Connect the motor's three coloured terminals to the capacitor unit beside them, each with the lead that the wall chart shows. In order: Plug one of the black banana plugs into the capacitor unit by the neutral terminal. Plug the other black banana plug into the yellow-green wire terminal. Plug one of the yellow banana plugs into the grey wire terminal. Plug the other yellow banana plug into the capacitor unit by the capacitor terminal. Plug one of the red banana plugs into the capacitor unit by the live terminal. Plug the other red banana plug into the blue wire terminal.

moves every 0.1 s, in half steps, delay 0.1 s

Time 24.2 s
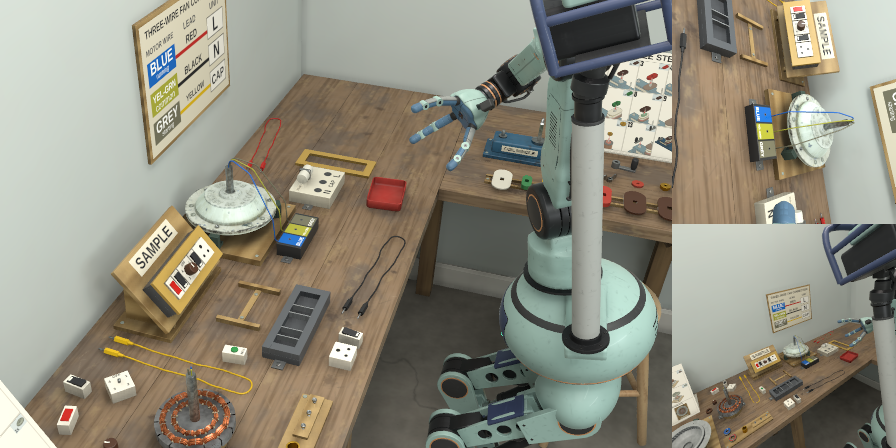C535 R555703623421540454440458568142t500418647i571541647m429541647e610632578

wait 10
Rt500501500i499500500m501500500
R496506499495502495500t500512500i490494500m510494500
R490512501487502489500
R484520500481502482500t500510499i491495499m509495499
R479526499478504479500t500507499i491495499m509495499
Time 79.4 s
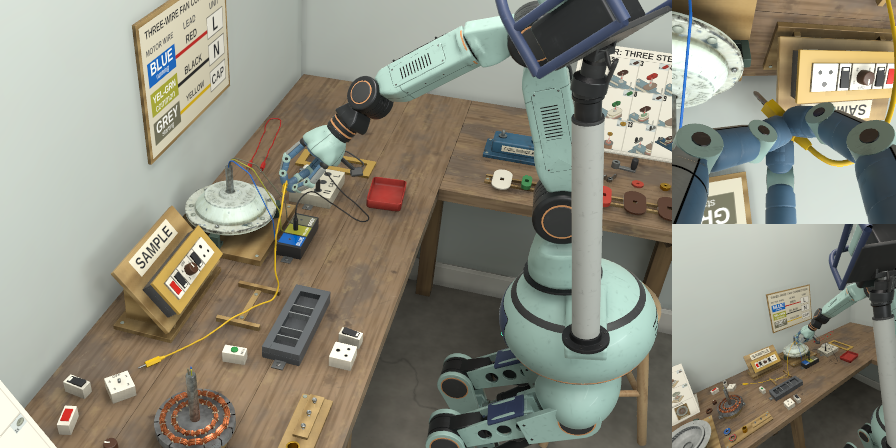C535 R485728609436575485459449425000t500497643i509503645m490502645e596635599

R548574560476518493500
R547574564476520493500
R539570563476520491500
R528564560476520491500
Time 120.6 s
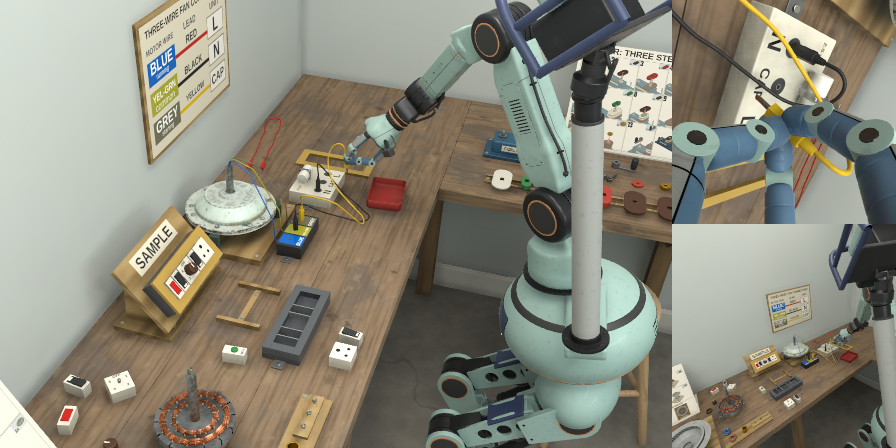C535 R512754681432573503430435530000t500496642i509502645m491501645e585647628

R448528514520492502500
R462520511516494504500
R479510505
hold
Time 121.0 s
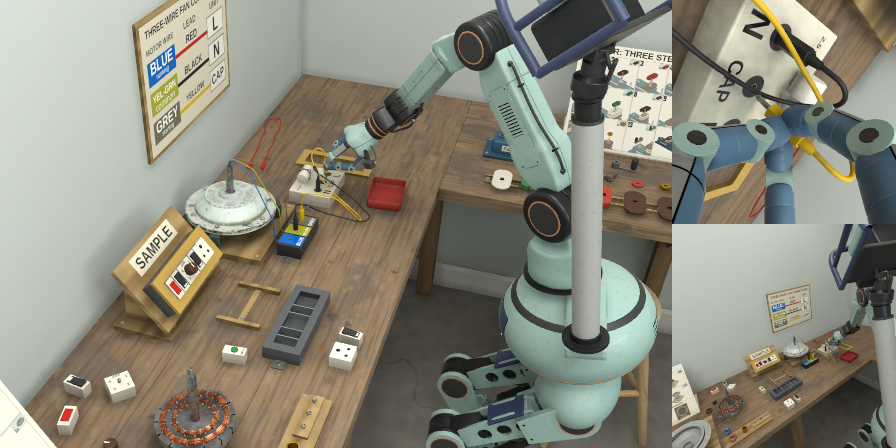C535 R502759684431572508430430517000t500496642i509502645m491501645e580651631

hold
R501502504501498504500
R502506507504498507500
R500510503504498507500
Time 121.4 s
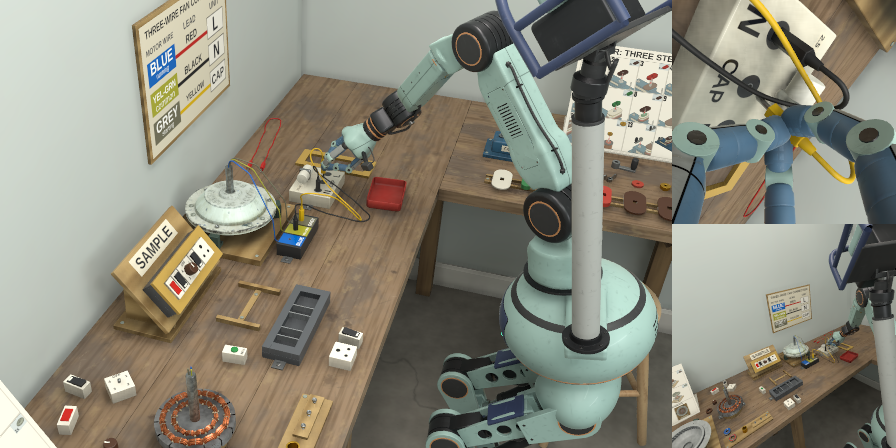C535 R502759685429570508431429515000t500496642i509502645m491501645e580652632

R497512497
R497508497
hold
hold
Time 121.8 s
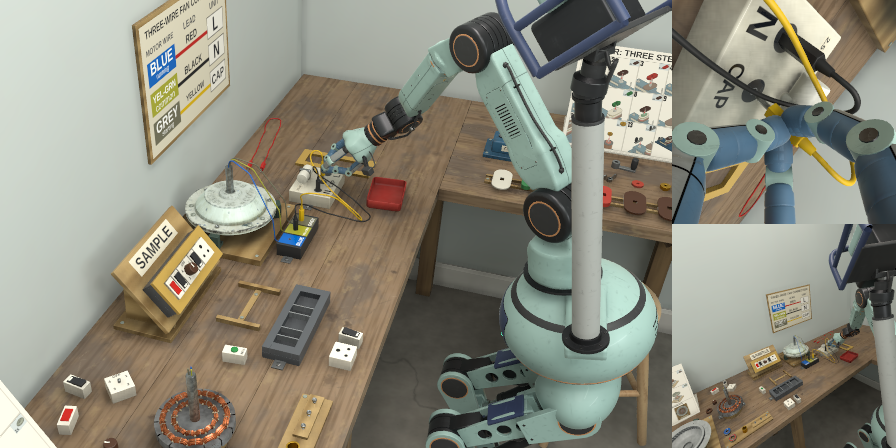C535 R501761684427568509433427514000t500496642i509502645m491501645e579653632

R503500514497502497500
R506498528496504493500
R505498518496504493500
R500500497496502496500
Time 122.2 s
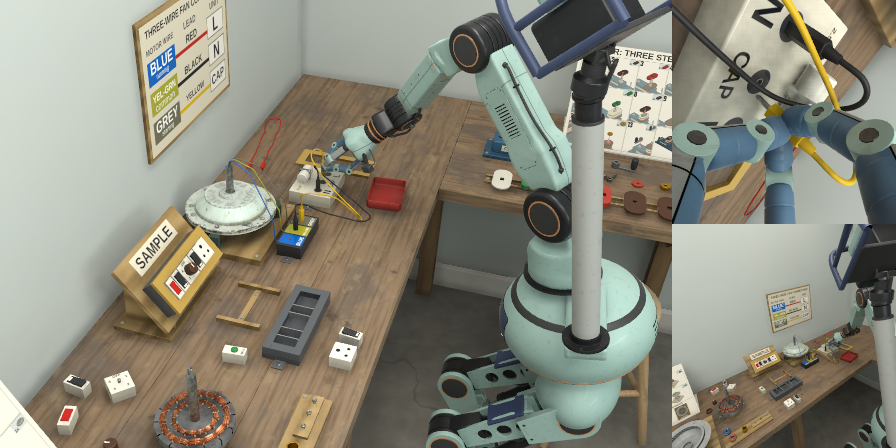C535 R502761688430571509431429517000t500496642i509502645m491501645e580653633

R495500482
R494500475
R497500483
hold
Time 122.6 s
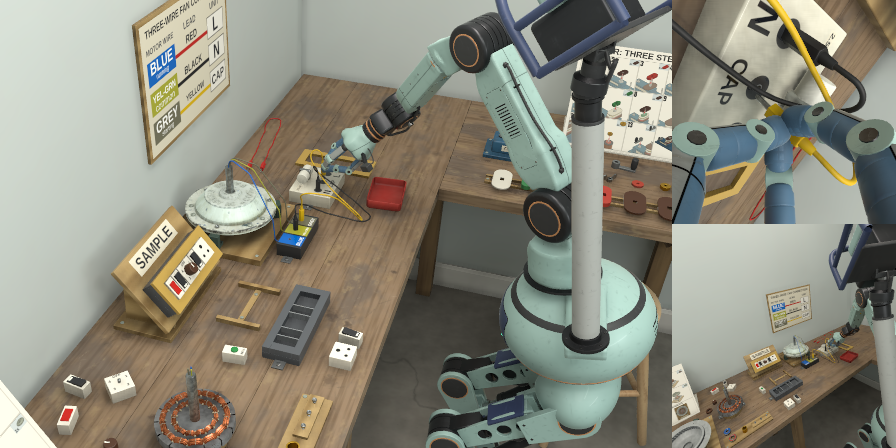C535 R501761684431572508430431518000t500496642i509502645m491501645e579652632

hold
hold
R503494514501500501500
R508488530504498504500
R511486541506496506500
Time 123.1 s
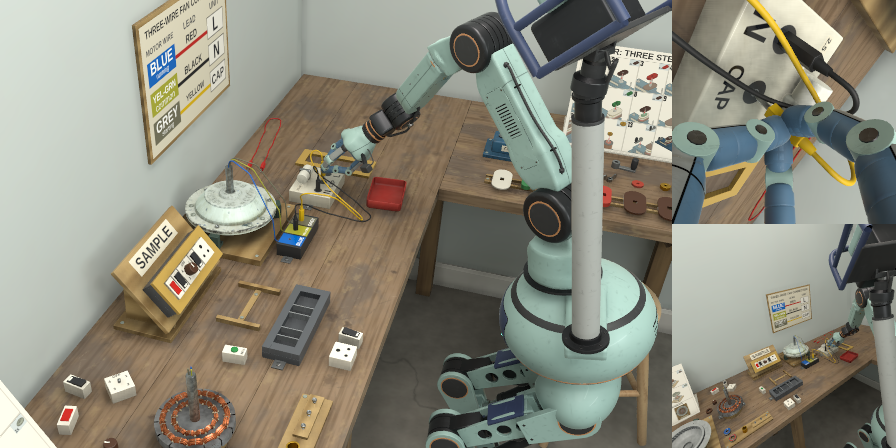C535 R502760686430571508431430517000t500496642i509502645m491501645e580652633

R511488541503496506500
R509498534501498504500
R509506525
R506514508
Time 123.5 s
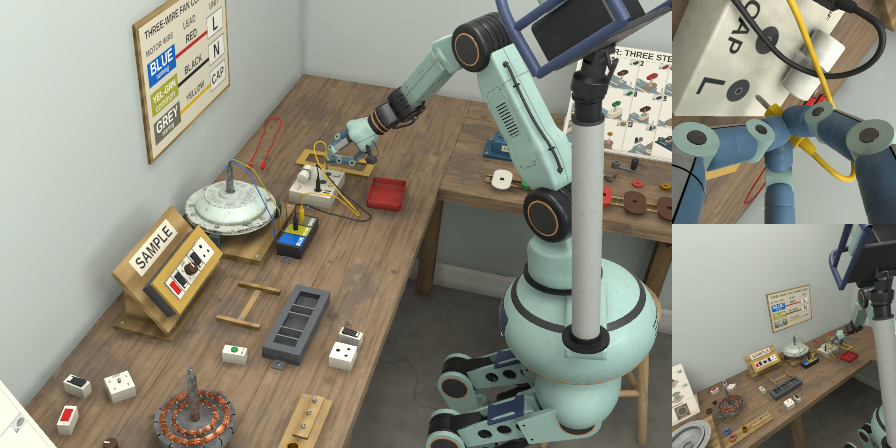C535 R504759694427568508433427514000t500496642i509502645m491501645e581654637

R500516494
R500510492
R501504496
hold
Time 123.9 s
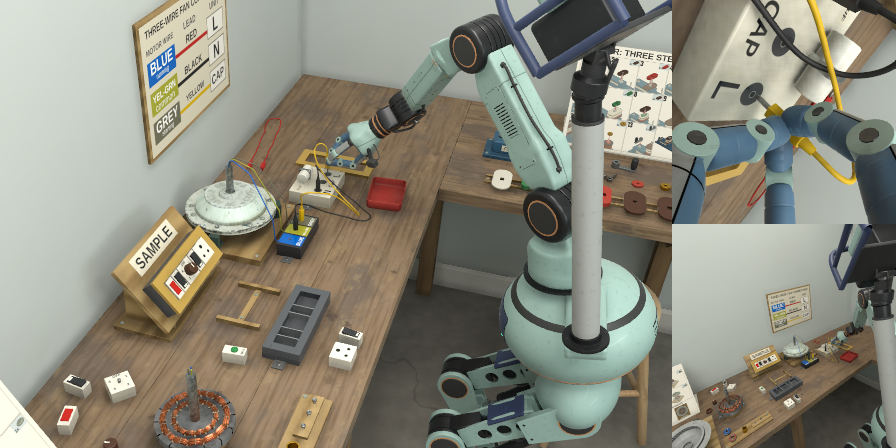C535 R504761694427568508433427514000t500496642i509502645m491501645e580655637

hold
R491500486
R484500473
R484500468
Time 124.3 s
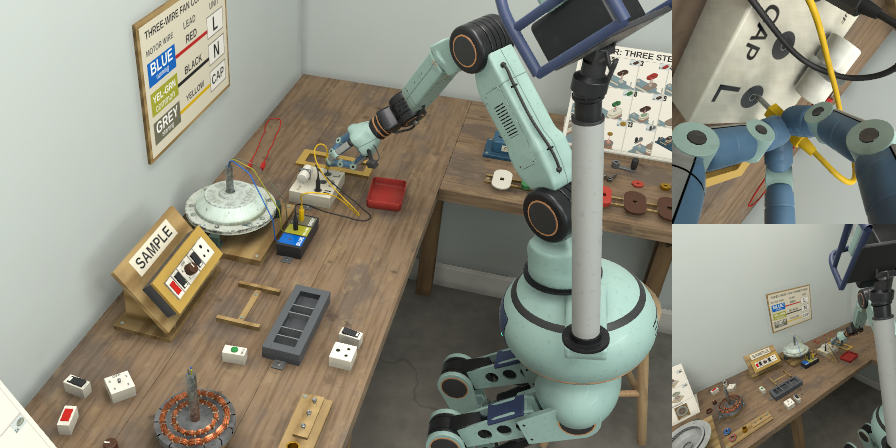C535 R503761692427568508433427514000t500496642i509502645m491501645e580655636

R489500468
R495500470
R500500477
R501500487
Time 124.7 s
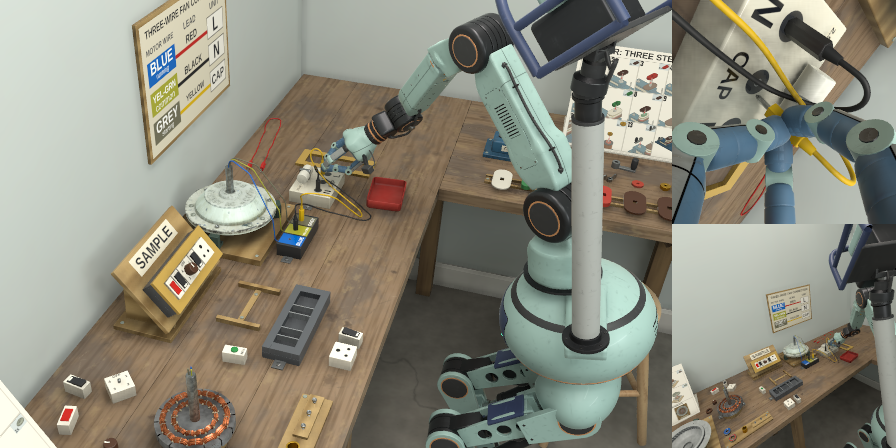C535 R501761685427568508433427514000t500496642i509502645m491501645e579653633

hold
hold
hold
R520498497497502497500
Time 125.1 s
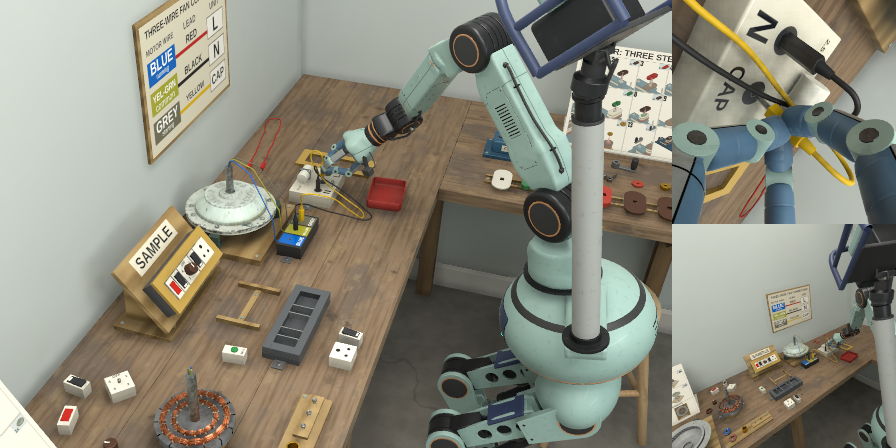C535 R501761684427568508433427514000t500496642i509502645m491501645e579653632

R542496491496504493500
R555494489494504492500
R558498489494504492500
R542516491494504494500
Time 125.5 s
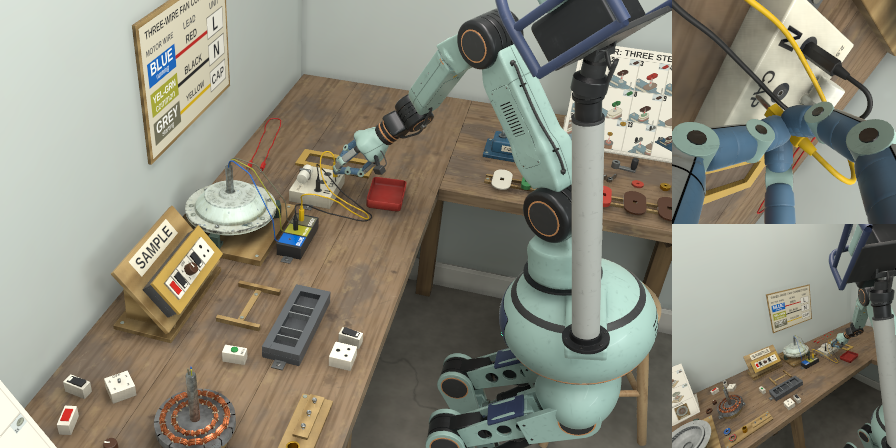C535 R512761682431572508430431519000t500496642i509502645m491501645e584648630

R521532487497502497500
R498528468
R483514445
R477502434
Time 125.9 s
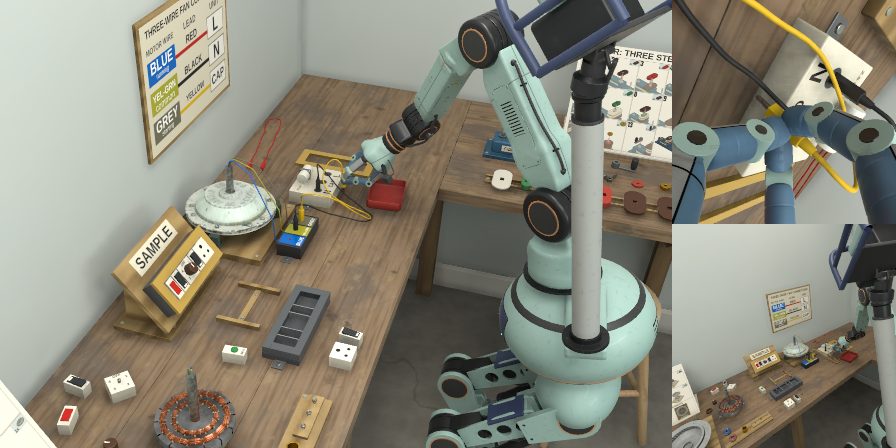C535 R513766675432573508429432521000t500496642i509502645m491501645e583649628

R477500431
R482498444
R488496463
R503496511
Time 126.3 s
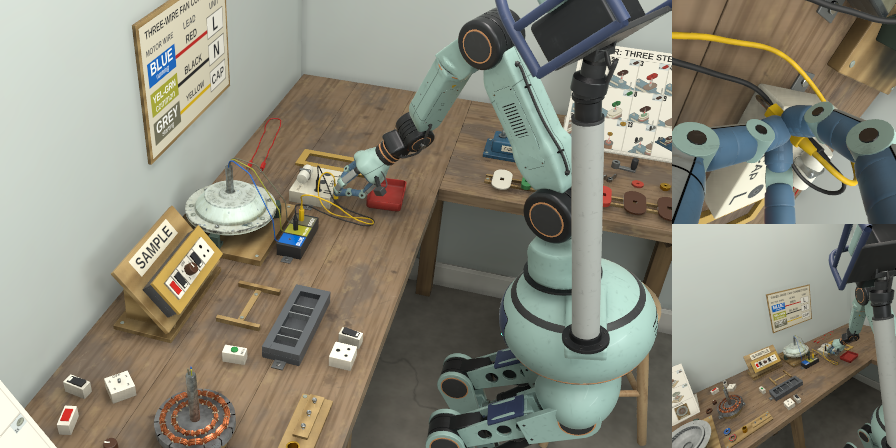C535 R510765663433573508429433520000t500496642i509502645m491501645e582646622

R518494556
R526490577
R520486575
R497480552
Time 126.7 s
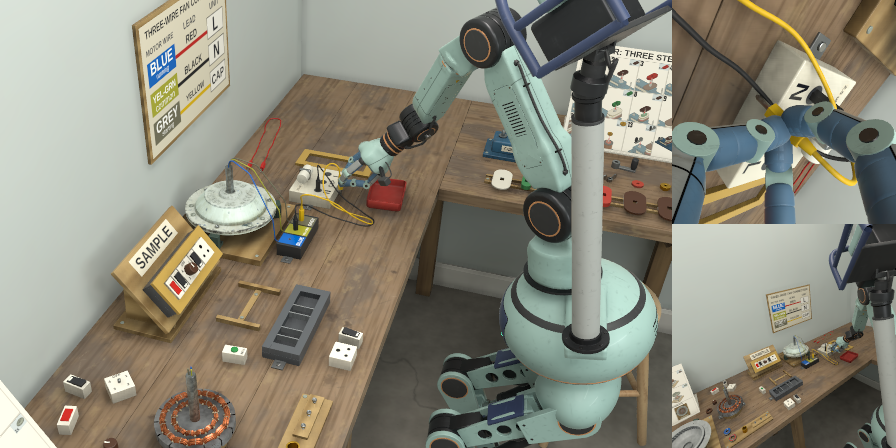C535 R514763677432573508429432521000t500496642i509502645m491501645e584648628

R475476532
R461486521
R455498515
R456502511
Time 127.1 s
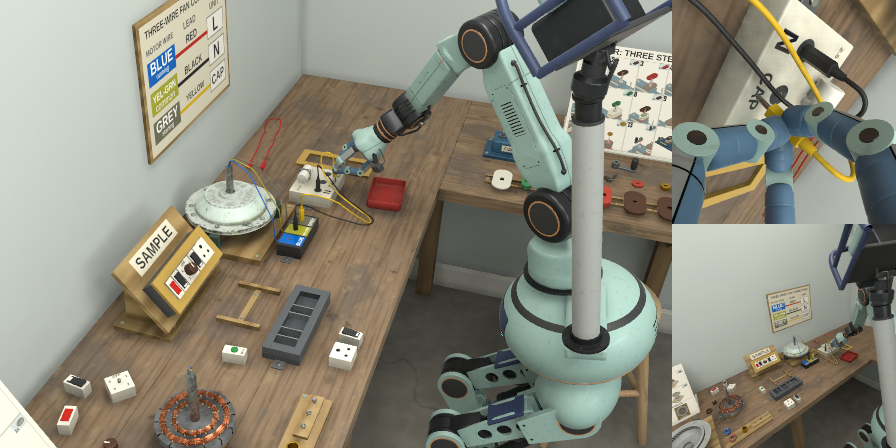C535 R506760683432573507429433520000t500496642i509502645m491501645e582650630

R465502508
R479500505
R493500502
hold
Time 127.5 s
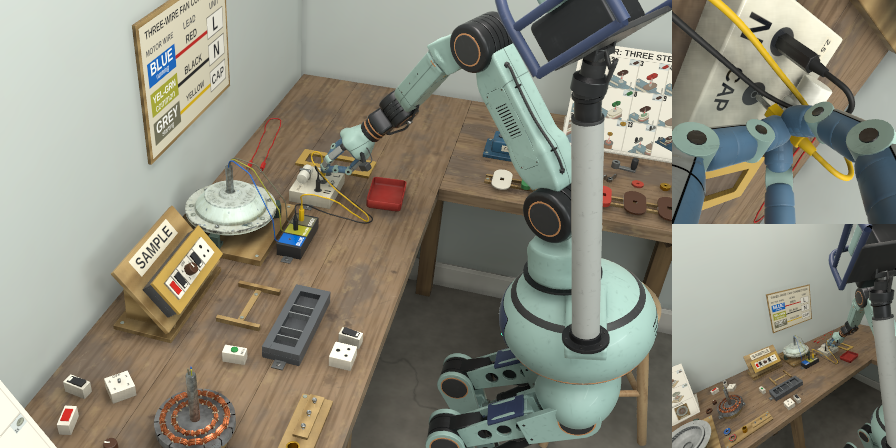C535 R501760684432573508429432521000t500496642i509502645m491501645e579652631

hold
R518496495503498503500
R537492488506496506500
R535492478506496506500
R522496471
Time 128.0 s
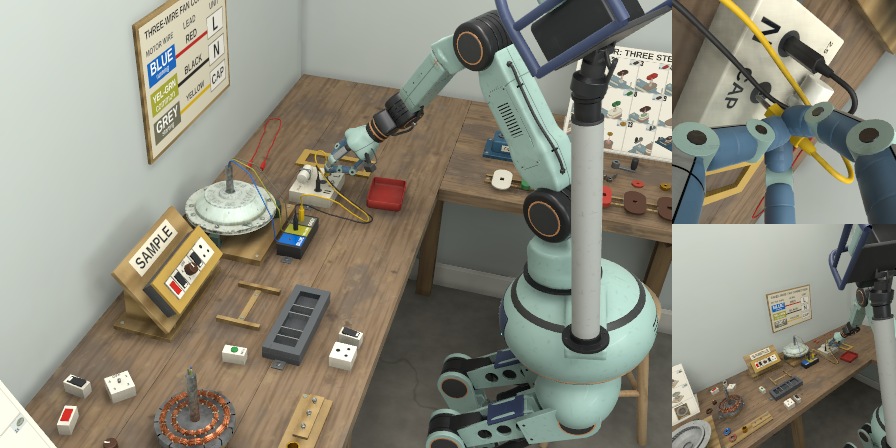C535 R506759682430571508431430517000t500496642i509502645m491501645e582649629

R502500469501498501500
R488504475
R477508492
R475512512
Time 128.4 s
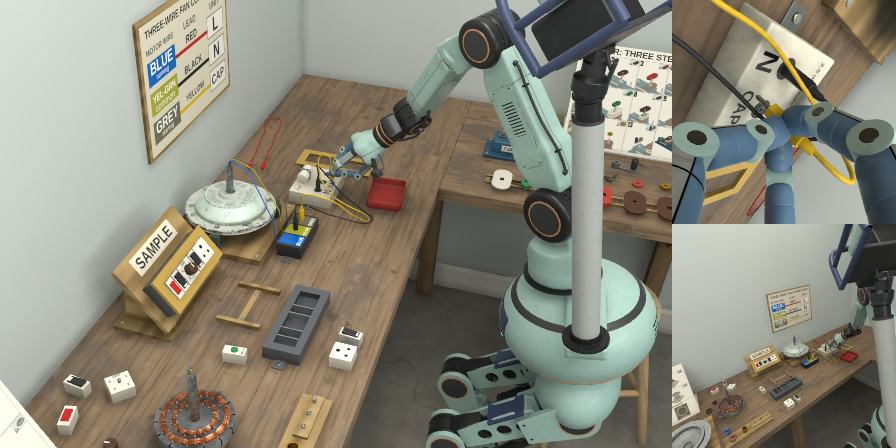C535 R506760676430570508431429516000t500496642i509502645m491501645e582648627

R485510530
R497506544
R508502552
R514500555
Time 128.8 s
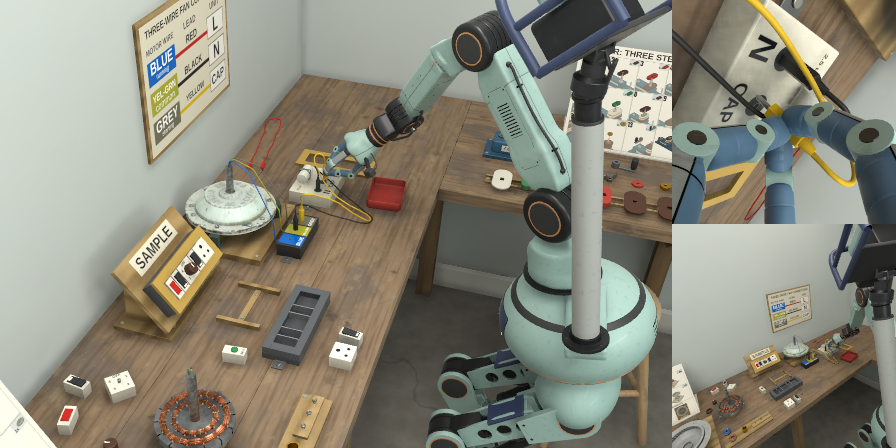C535 R503761684430571508431429516000t500496642i509502645m491501645e580652632

R519500555
R518500551
R506500528
R494500500
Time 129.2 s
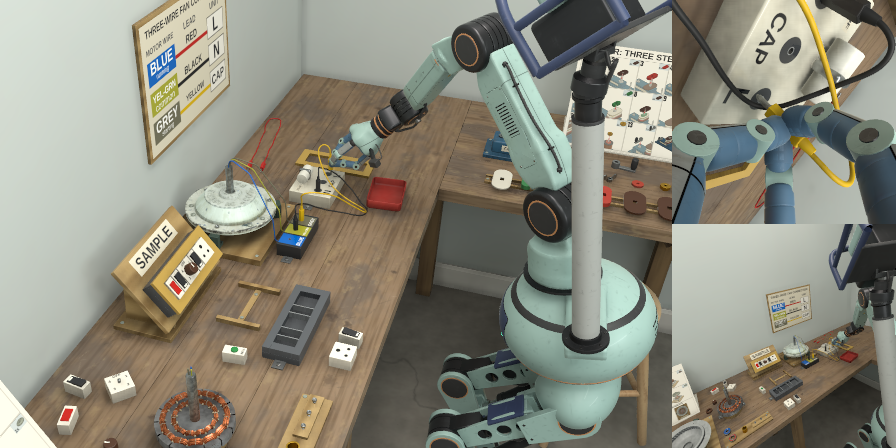C535 R507761695429570508431429516000t500496642i509502645m491501645e581655638

R484500471
R478498454
R478498454
R481500459
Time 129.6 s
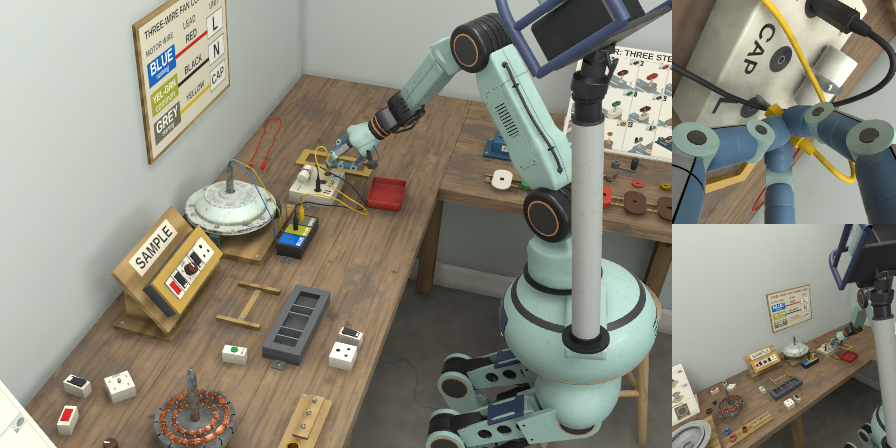C535 R503761688429570508431429516000t500496642i509502645m491501645e580653633

R490500476
hold
R500500500
hold
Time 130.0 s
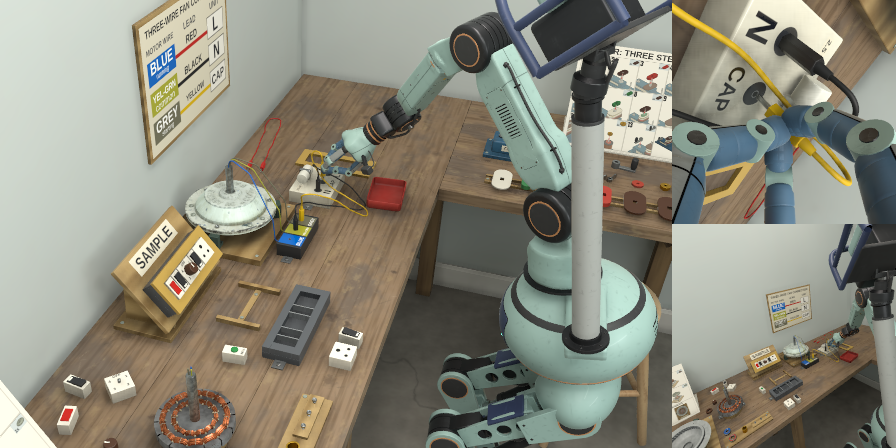C535 R501761684430570508431429516000t500496642i509502645m491501645e579652632

hold
R500500500503498503500
R500502500504496504500
R500506500503496503500
R500510500
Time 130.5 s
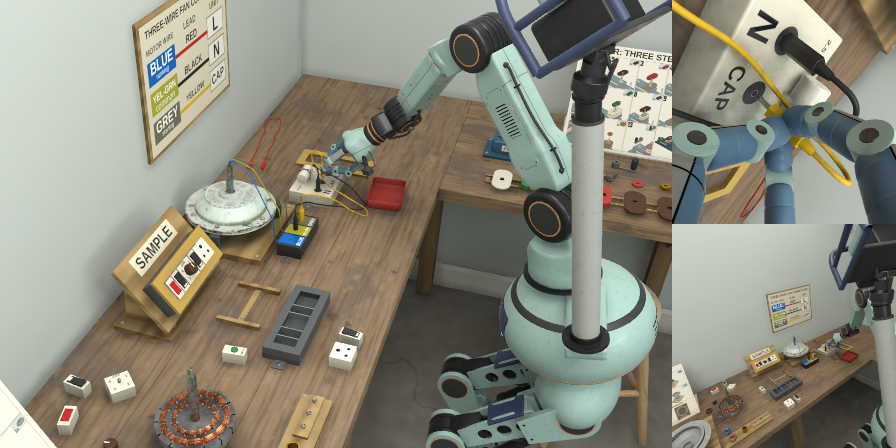C535 R501761684428569508432428513000t500496642i509502645m491501645e579653632

R500514500
R500516500
R503520500
R504524499
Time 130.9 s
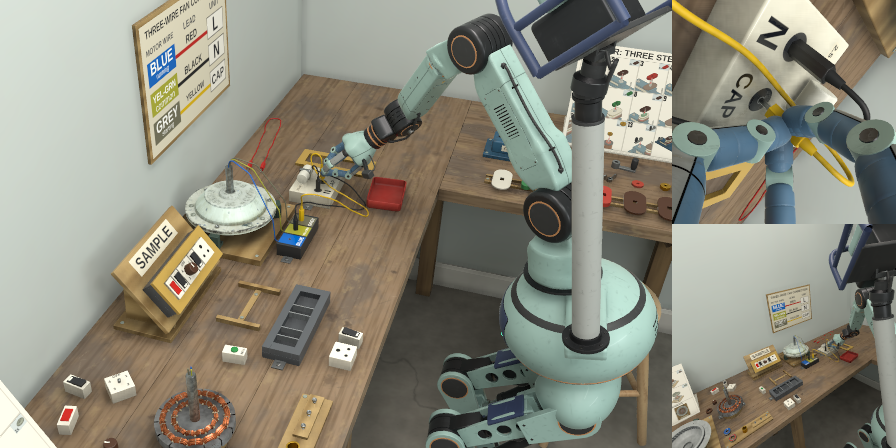C535 R501764684428569508432427513000t500497642i509502645m491502645e578654634

R503524500
R500526500
R500522500
hold
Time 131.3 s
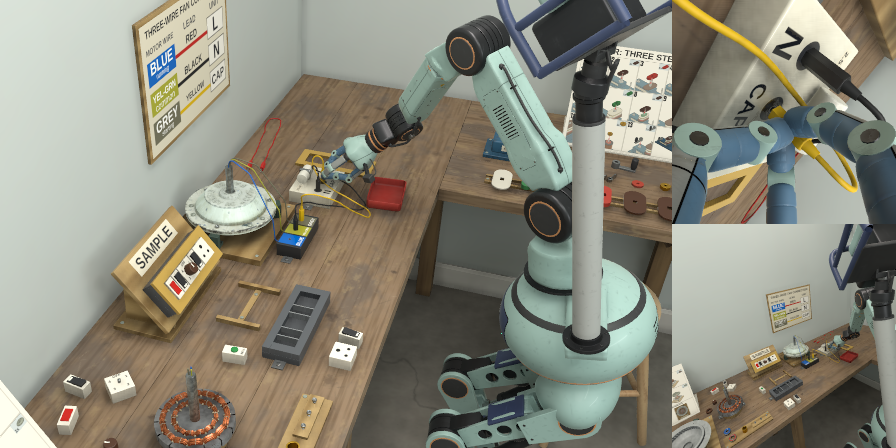C535 R502767684427568508433427512000t500498641i509503645m491503645e577656635

R499508501
R497504500
R497502500
hold
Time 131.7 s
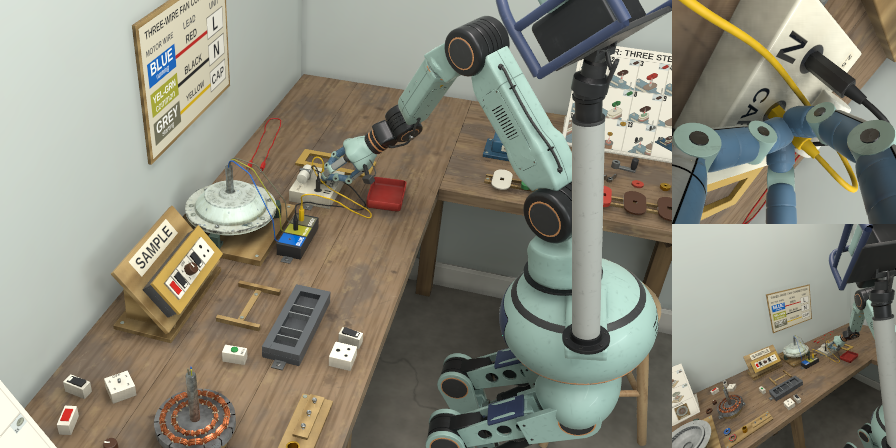C535 R502767684428569508433427513000t500498641i509503645m491502645e577655635

hold
R499498501
R499496501
R499496501
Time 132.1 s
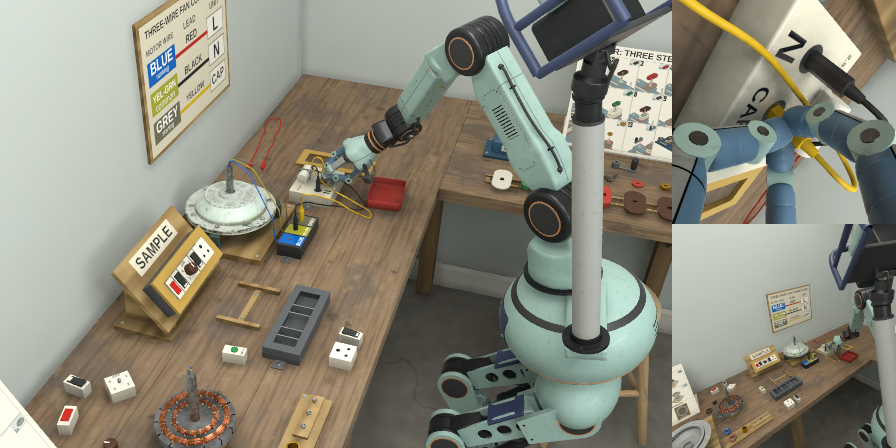C535 R502766684428569508432428513000t500497642i509502645m491502645e577655635

hold
hold
R500500500
R500502500t500515489i470486475m530486475
Rt500508494i477491483m522491483
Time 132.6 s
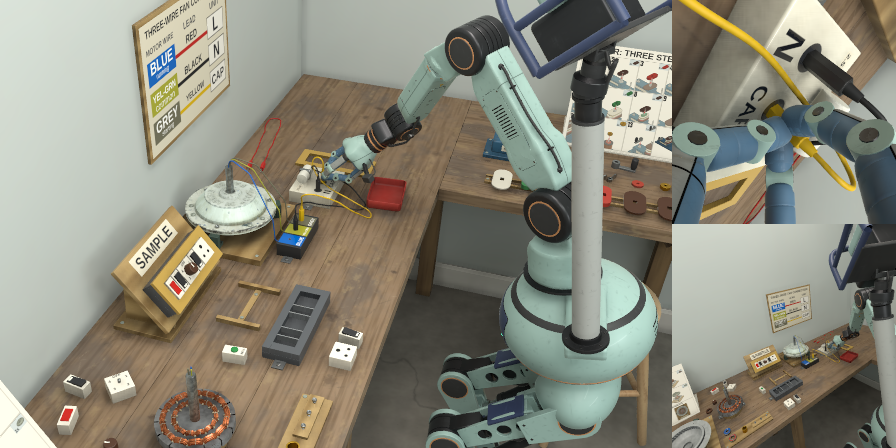C535 R502766684428569508432428513000t500497642i509502645m491502645e577655635

Rt500494501i494500495m506501495
Rt500484505i507508501m493508501
Rt500484505i509509502m491510502
Ri510510503m490510503
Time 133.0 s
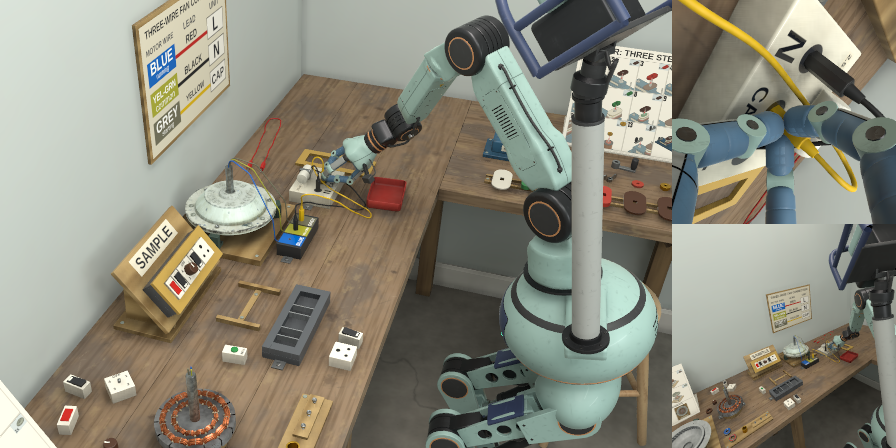C535 R502766684428569508432428513014t500485645i514506645m487507645e577655635

Rt500493502i508507502
R500504500t500493502i502502500m498501500
Rt500492502i499499500
Rt500491503
Rt500490503m501499500
Rt500489504
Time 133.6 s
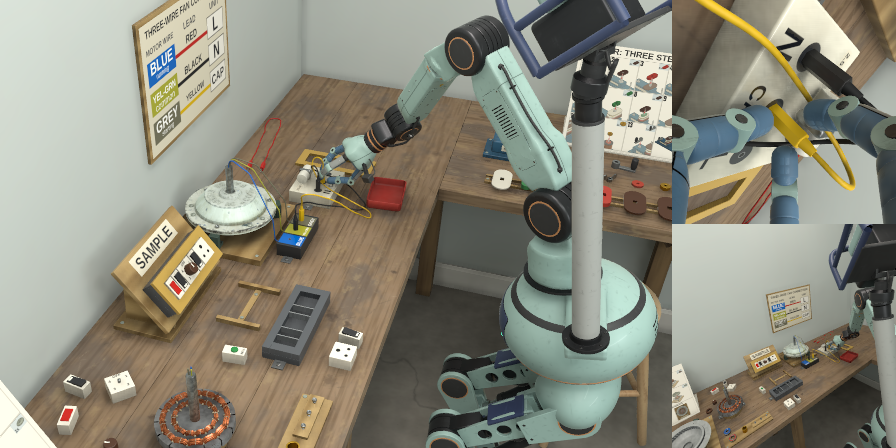C535 R501766684428569508432427513023t500483645i518511647m482511646e577655635

Rt500488504
R504502499t500488504
R520494497t500487504
R538484495t500487504
R551468493500500494500t500489504
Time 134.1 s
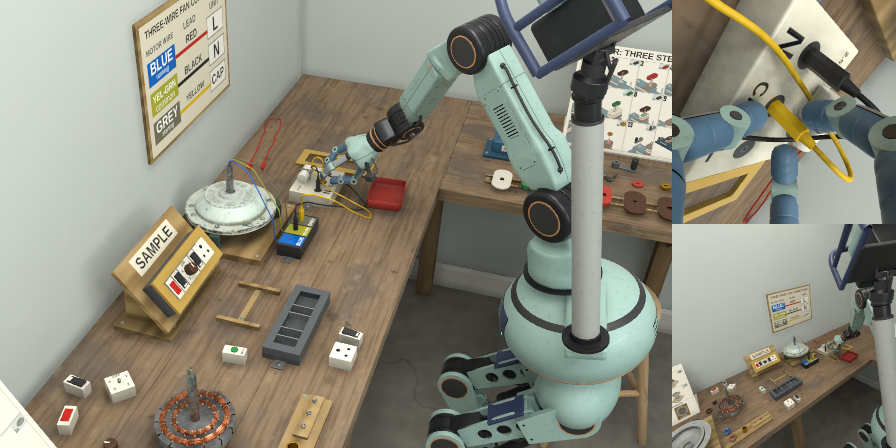C535 R505764684428569508432428513029t500475647i518511647m482511647e580653633

R551452491500498486500t500494502
R537440491498496476500t500504499
R524432492497496466500t500509498
R517432497499498463500t500508498
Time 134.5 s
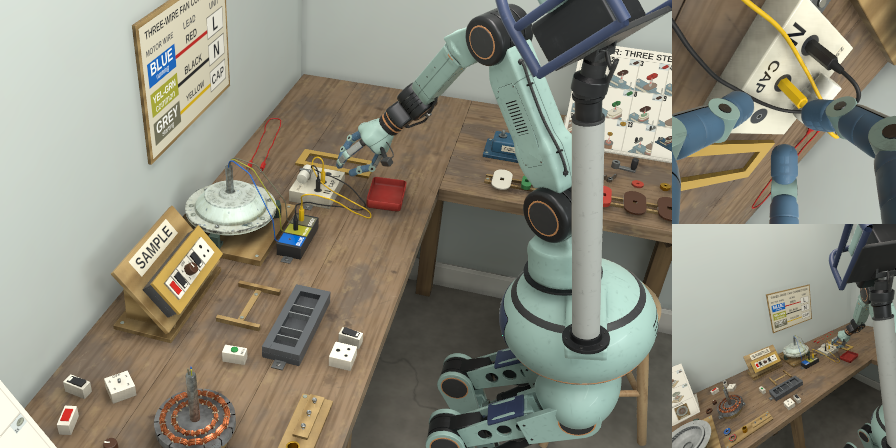C535 R514752682439579506422439512029t500474648i518511647m482511647e587644624

R516434498499498463500t500505498
R513448498499498472500t500502499
R511464500500498480500
R506480500500500489500
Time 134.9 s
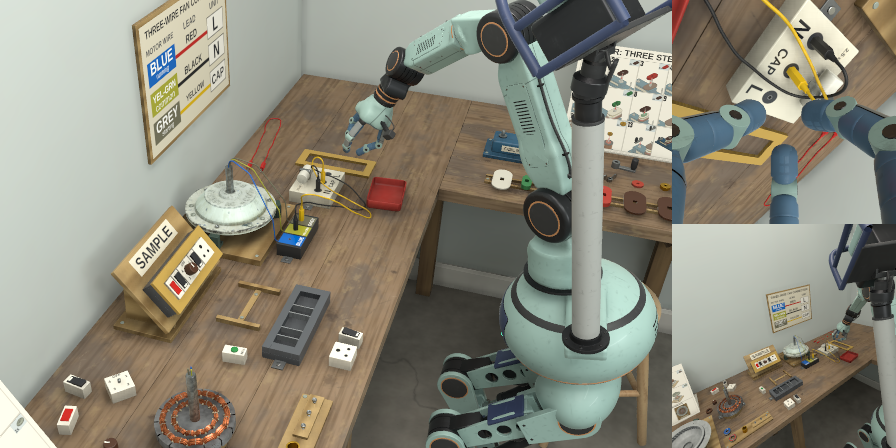C535 R517741681457590505411456510026t500479647i518511647m482511647e590641618

hold
R500500500499500499500
R500500500
hold
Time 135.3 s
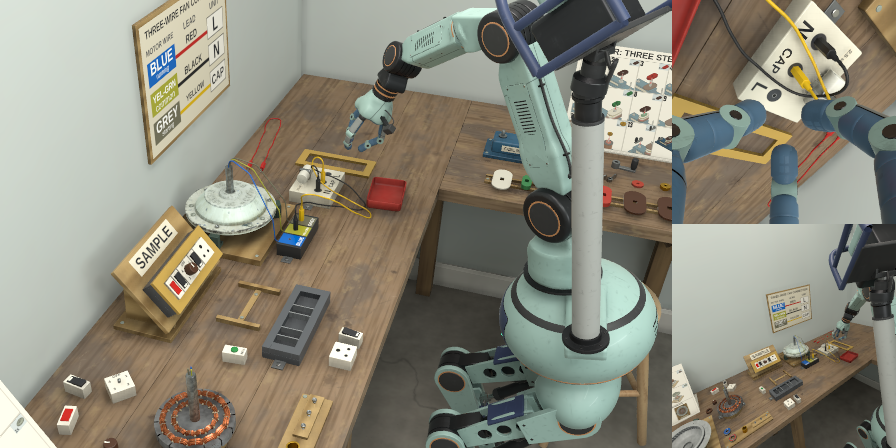C535 R517740681458591505410458511026t500479647i518511647m482511647e590641618

hold
B504496499
B511489498
B518482498
B525476497
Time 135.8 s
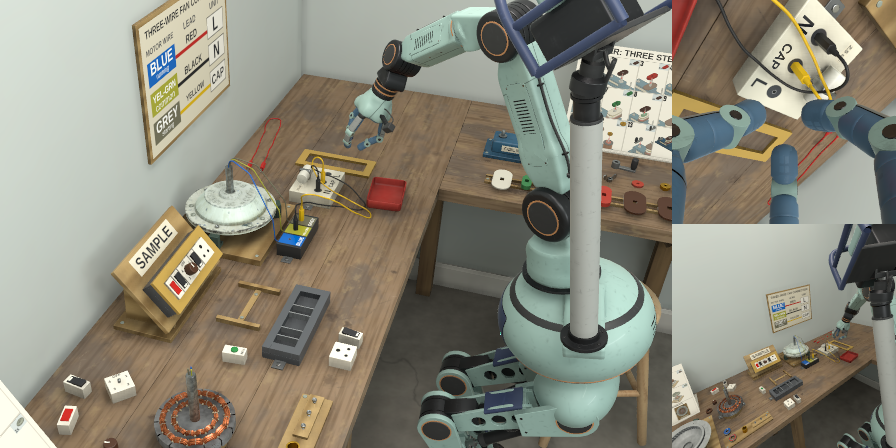C535 R516740685458591505410458511026t500479647i518511647m482511647e587641623

B529471496
B532469495
B533468495
B531469495
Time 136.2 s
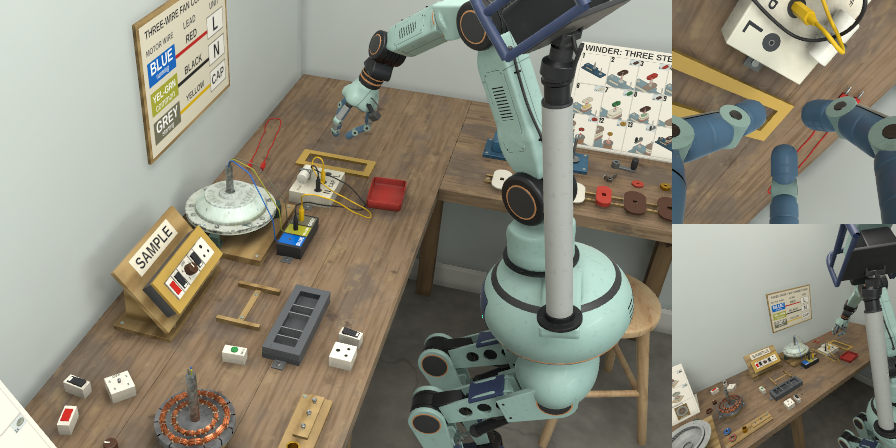C535 R508740702458591505410458512026t500479647i518511647m482511647e578641640

B528471496
B523477497
B517483498
B510490498
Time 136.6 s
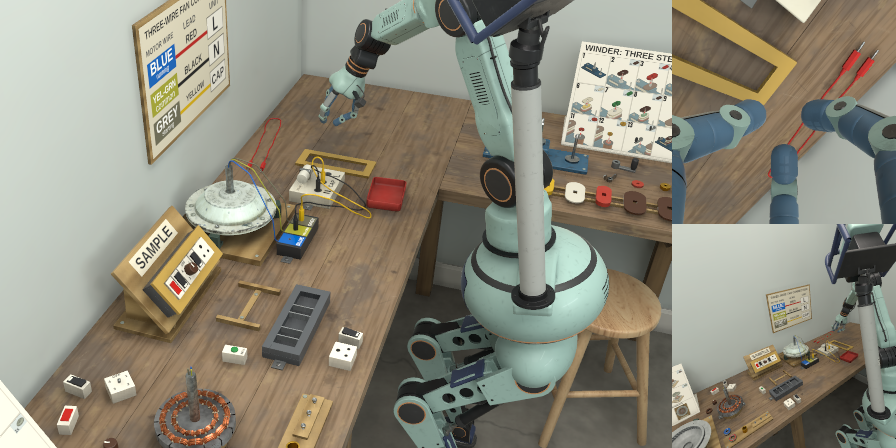C535 R500740718459591506410458513026t500479647i518511647m482511647e571641654

hold
hold
hold
hold
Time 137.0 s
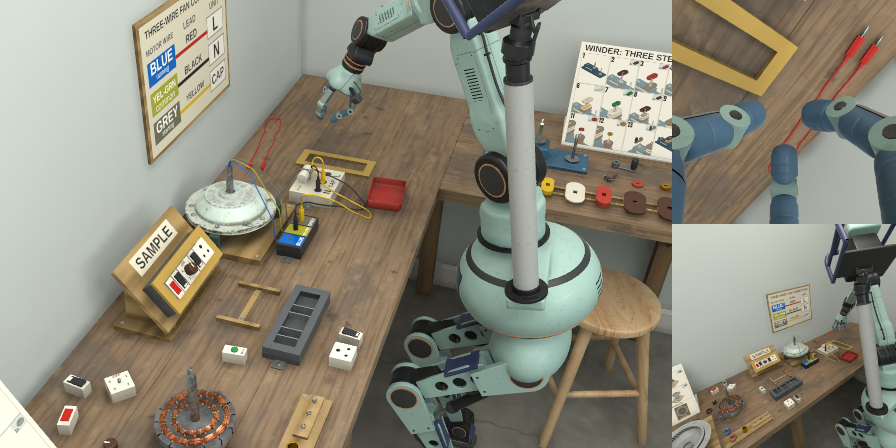C535 R500740719459591506410458513026t500479647i518511647m482511647e571641654

hold
hold
hold
R496502507499508501500
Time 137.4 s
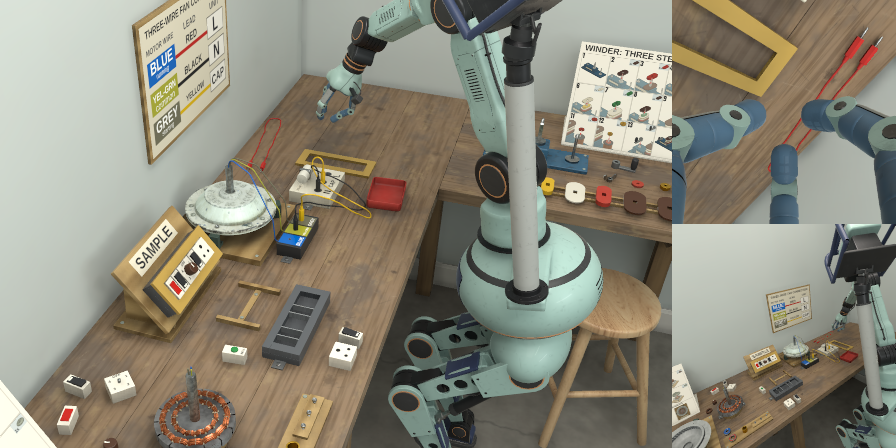C535 R500740720459591506410458513026t500479647i518511647m482511647e570641655

R492504517497516503500
R490506526496524504500
R487506532497532506500
R488506535496536507500
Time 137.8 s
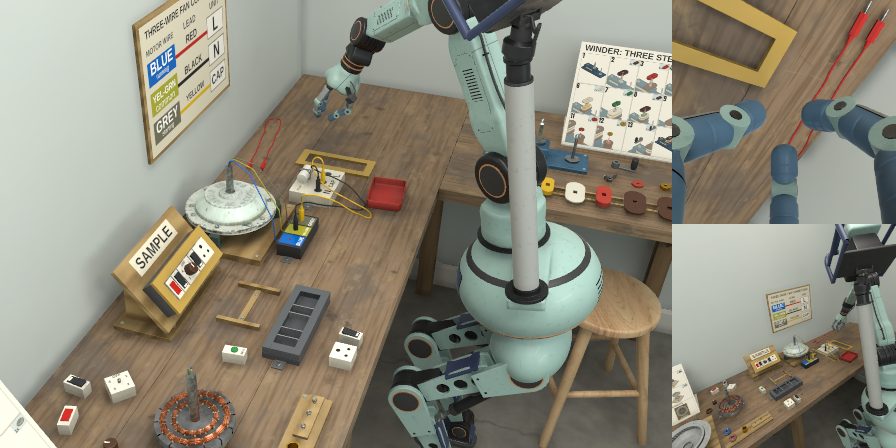C535 R498741725457590511415456530026t500479647i518511647m482511647e569642657

R486508536495536509500t500505500i495497500m504497500
R485508538495536509500
R485508538495536509500t500505500i495497500m504497500
R485506535496534510500t500505500i495497500m505498500
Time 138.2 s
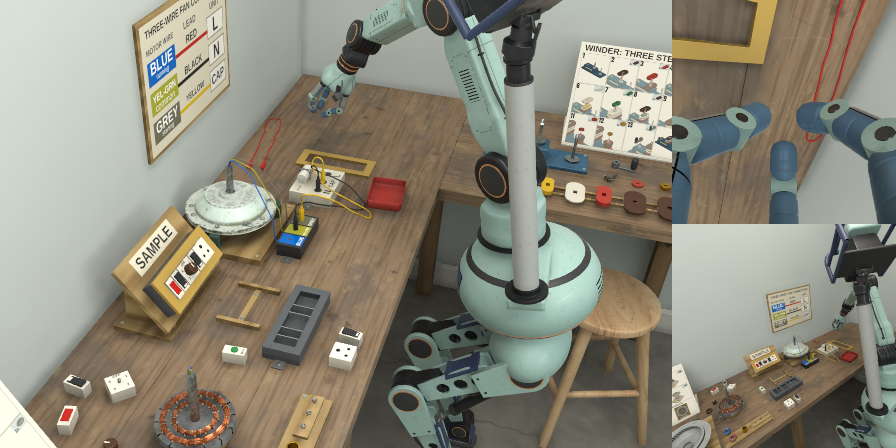C535 R494743733456588519430453554017t500483647i514508647m485508647e566645660

R486508536495534512500t500505500i495497500m505498500
R486508536494534513500t500505500i495497500m505498500
R485508538494534513500t500505500i495497500m505497500
R486508536495532512500t500505500i495497500m505497500
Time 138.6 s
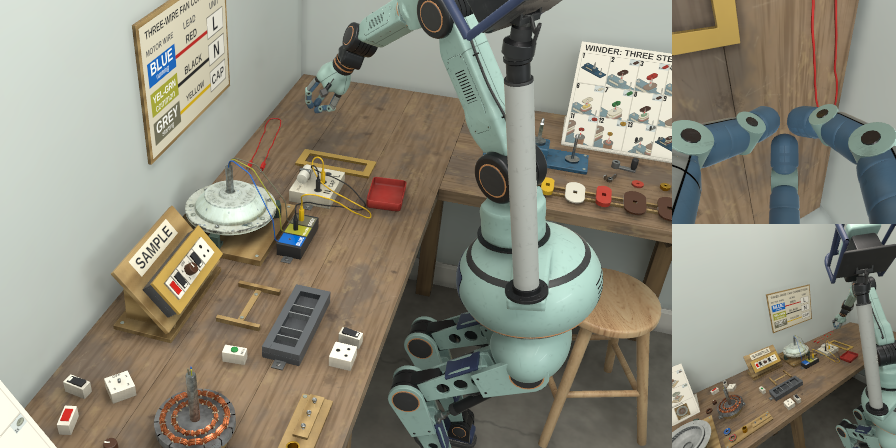C535 R491744741454585526450451572005t500490647i508505647m491506647e564648664

R485508538495534514500t500505500i495497500m505497500
R482512541495534514500t500501499i497498498m502499499
R481516545495532514500t500505498i493496496m506496497
R481524550494530516500i493496496
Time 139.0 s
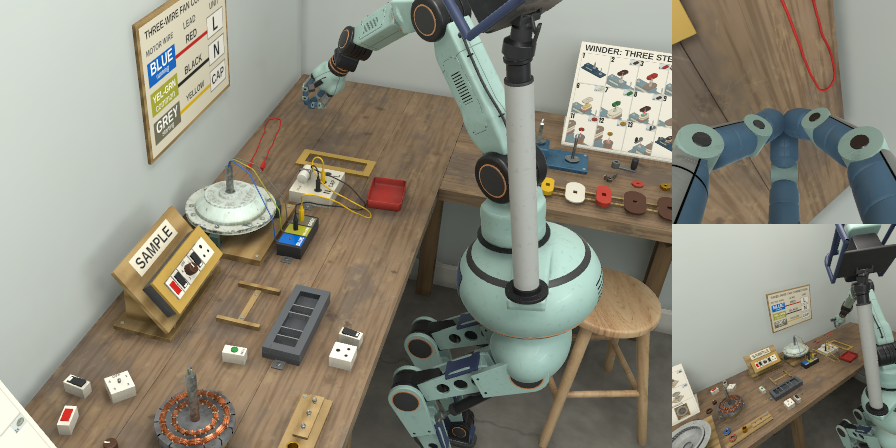C535 R487747751453582534475451584000t500492647i506503647m493504647e561652669

R480528555494530516500
R478530561495530517500t500505498m506497497
R478532561495528517500
R476534562495526517500
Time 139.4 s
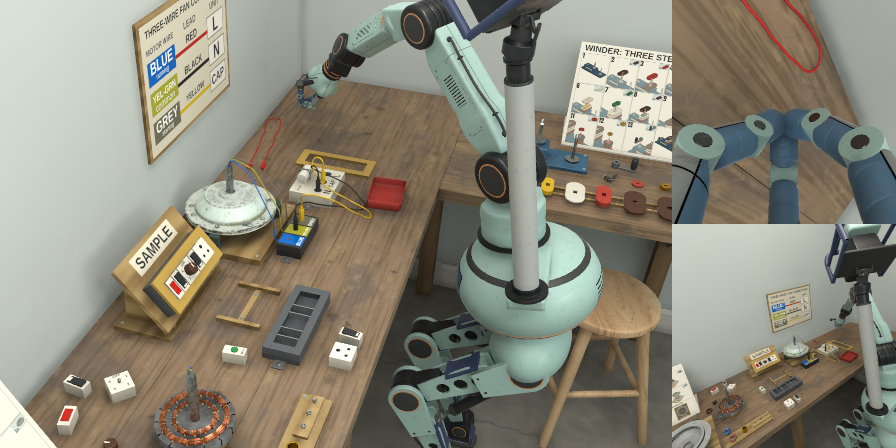C535 R483753764452578540500454589000t500493647i506504648m493504647e556661677

R476534559495526517500
R481528548496522513500
R486518533498514509500
R492508517500506506500
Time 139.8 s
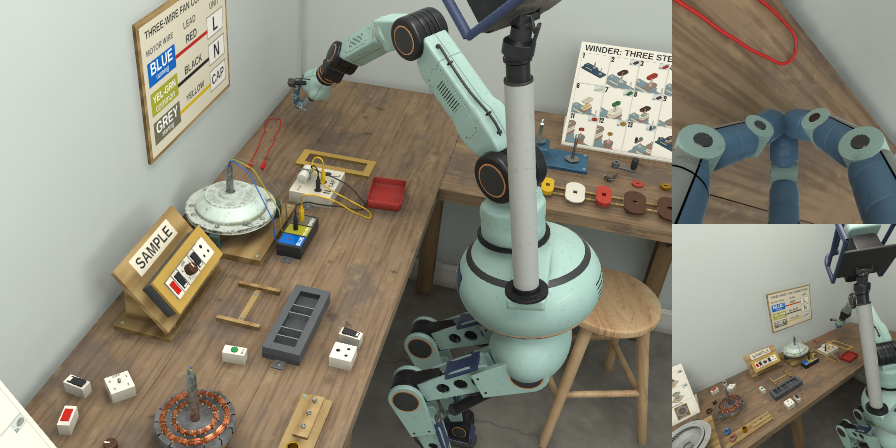C535 R478760774451575545518459589000t500493647i506504648m493504647e553670684

R497502506500502503500
hold
Rt500504498
R497502500
R481510507499504501500
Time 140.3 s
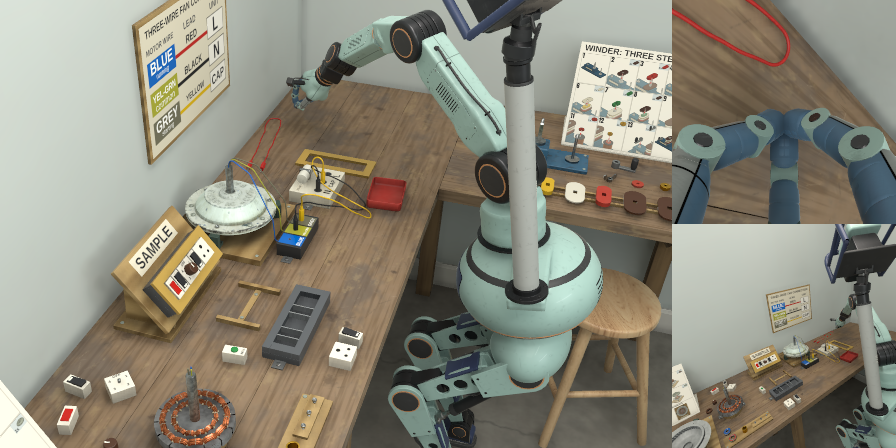C535 R478760775451574545520459589000t500493647i506504648m493504647e553671685

R462522515494506503500
R444534520492508503500
R437540522492512503500i494497497
R440542521492512503500
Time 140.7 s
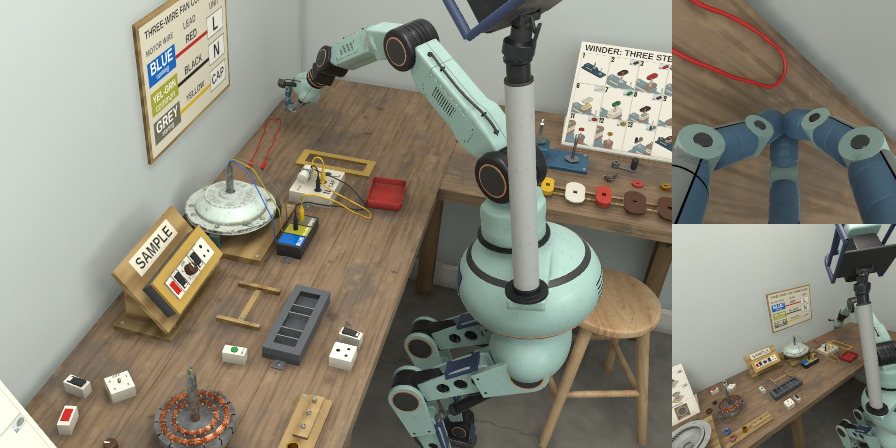C535 R469766778452576544525464590000t500493647i506504648m493504647e547684689

R450540517494508503500m505496497
R471538511497504503500
R492532503
R518520500500500500500
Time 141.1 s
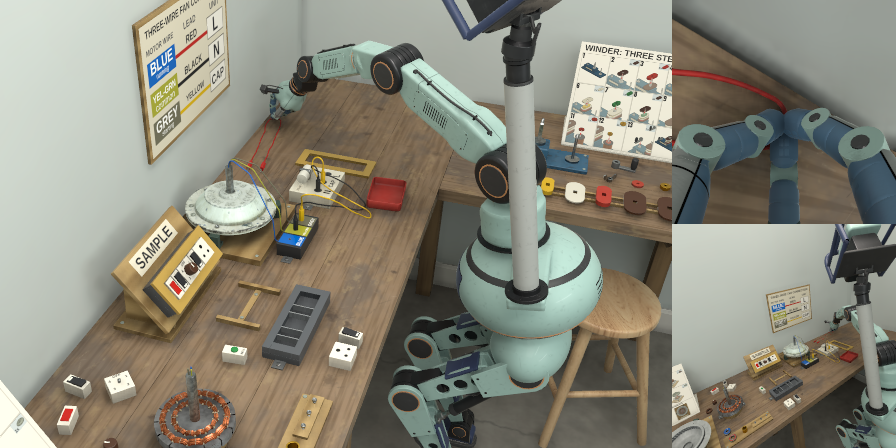C535 R460774781453577543530468590000t500493647i506504648m493504647e543696693

R537508501497498497500t500503498m505497497
R550502502t500504498
R555502501494498497500t500513492i482490487m517490488
R558502499494498497500t500522485i471483475m528484476
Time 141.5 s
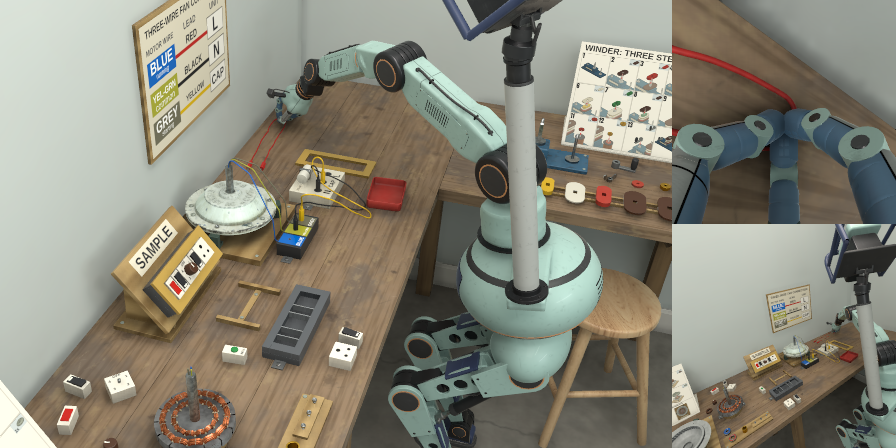C535 R468776781453578542529469590000t500493647i506504648m493504647e547690693

R559500497496498496500t500527481i466480468m533481469
R558500493496498496500m532481471
R559500489496498496500i467481469
R562500486494498497500m531482471
